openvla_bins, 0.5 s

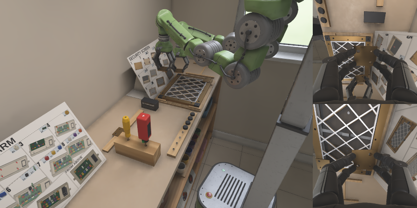R 153 -236 1313, 3 83 56, -97 -12 23, 42, tips 18 -29 146, 18 29 146, -18 29 146, -18 -31 147. L 45 -214 1120, 3 83 56, -90 -22 38, 42, tips 18 28 146, 18 -30 146, -18 -30 147, -18 31 147. Base. Camera 676, -3 -83 -56

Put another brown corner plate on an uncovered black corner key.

128 128 128 128 128 128 55 128 128 128 128 128 128 128 128 128 128 128 128 128 196 171 129 126 127 54 128 128 128 128 128 128 128 128 128 128 128 128 128 128 128
